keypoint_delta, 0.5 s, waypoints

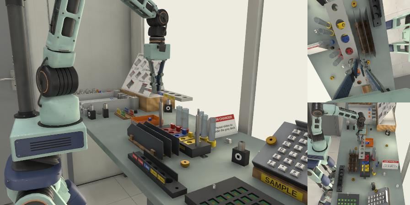R 12 159 1014, -1 100 1, -87 0 -49, 9. Base. Camera 383, 0 21 98, 100 0 0

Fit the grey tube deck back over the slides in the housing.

R545515471494500493511501502 B500500500
